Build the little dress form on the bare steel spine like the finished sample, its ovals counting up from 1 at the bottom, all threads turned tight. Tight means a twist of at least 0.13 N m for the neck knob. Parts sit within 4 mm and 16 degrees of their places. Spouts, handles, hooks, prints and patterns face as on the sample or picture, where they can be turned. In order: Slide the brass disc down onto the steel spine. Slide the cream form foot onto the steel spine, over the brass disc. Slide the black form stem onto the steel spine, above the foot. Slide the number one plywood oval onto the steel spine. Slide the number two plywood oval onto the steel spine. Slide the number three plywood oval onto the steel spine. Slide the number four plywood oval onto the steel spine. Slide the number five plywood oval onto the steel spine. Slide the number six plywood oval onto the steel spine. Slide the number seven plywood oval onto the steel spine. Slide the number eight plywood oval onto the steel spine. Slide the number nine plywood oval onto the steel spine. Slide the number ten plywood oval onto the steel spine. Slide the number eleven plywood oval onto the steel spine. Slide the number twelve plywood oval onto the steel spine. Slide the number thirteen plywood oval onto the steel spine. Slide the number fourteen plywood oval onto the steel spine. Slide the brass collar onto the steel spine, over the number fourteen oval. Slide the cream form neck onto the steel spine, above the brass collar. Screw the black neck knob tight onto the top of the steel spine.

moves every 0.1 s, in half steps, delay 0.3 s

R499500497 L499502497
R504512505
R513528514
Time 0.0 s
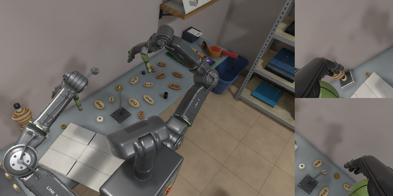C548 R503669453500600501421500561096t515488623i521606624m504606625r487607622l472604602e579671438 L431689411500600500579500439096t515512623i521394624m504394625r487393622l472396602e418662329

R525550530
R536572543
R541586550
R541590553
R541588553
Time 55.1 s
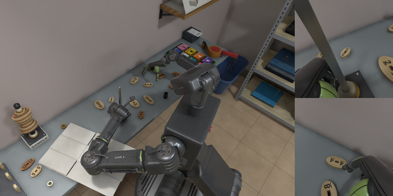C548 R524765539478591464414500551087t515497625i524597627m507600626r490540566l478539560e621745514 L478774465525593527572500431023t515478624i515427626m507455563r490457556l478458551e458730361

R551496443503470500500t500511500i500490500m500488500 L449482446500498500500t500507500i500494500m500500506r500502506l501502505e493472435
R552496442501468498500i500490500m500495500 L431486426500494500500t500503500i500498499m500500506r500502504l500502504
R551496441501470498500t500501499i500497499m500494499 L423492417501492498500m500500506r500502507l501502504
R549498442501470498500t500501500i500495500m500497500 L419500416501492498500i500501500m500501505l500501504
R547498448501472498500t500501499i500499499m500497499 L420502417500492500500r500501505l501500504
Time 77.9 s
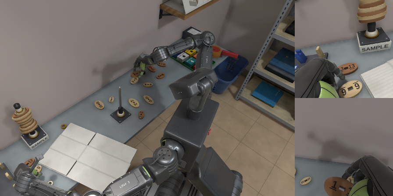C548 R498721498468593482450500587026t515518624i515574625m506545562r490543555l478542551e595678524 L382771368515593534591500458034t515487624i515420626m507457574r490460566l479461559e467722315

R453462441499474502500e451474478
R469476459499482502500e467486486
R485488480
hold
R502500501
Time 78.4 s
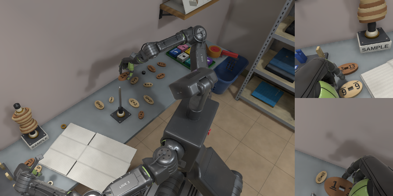C548 R483709478475593473428500570026t515518624i515574625m506545562r490543555l478542551e579666516 L382771368515593534591500458034t515487624i515420626m507457574r490460566l479461559e467722315

hold
Rt502511498
hold
R503500503
hold
hold
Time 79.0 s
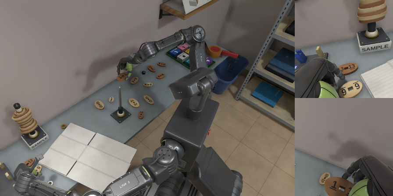C548 R481708477475593472427500568026t516518624i515574625m506545562r490543555l478542551e577665516 L382771368515593534591500458034t515487624i515420626m507457574r490460566l479461559e467722315

R503502503
hold
hold
R495502475
R488506452
R484510443502500501500
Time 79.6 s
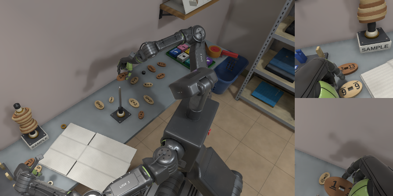C548 R482708477474593472427500568026t516518624i515574625m506545562r490543555l478542551e577665516 L382771368515593534591500458034t515487624i515420626m507457574r490460566l479461559e467722315

R485514449t500511499
R491510470
hold
hold
hold
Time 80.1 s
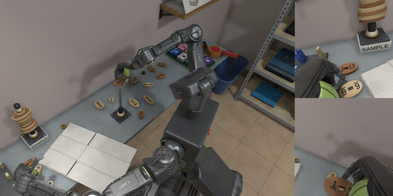C548 R478709466474593473427499568026t516518624i515574625m506545562r490543555l478542551e570660510 L382771368515593534591500458034t515487624i515420626m507457574r490460566l479461559e467722315

R503502500500498500500
R503506500
R504510501498500499500
R504512501
R502512501
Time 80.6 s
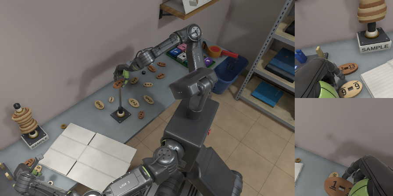C548 R478710465474593473427500568026t516518624i515574625m506545562r490543555l478542551e569660509 L382771368515593534591500458034t515487624i515420626m507457574r490460566l479461559e467722315

R502512501
R502510501e495508506
R502510501
R503512500
R503512500
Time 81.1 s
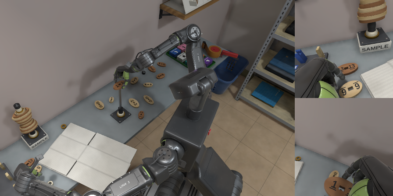C548 R478713465475593472427501568026t516518624i515574625m506545562r490543555l478542551e569660510 L382771368515593534591500458034t515487624i515420626m507457574r490460566l479461559e467722315

R503510500e492512509
R503512500e490518512
R502512501e491516511
R502510501e495510506
R502510501
